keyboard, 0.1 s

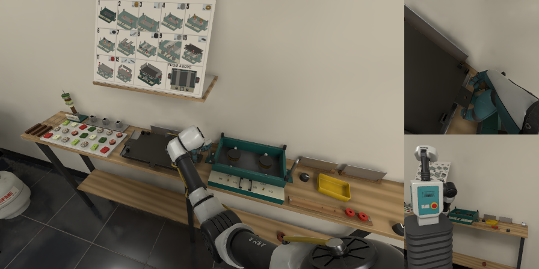R -15 609 567, 0 100 0, 29 0 96, 62, tips 15 8 124, 24 85 126, 6 86 125, -10 40 66, -21 39 60. Base. Head -28 40. Camera 662, 0 65 76, 100 -1 0

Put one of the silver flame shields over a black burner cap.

> f7
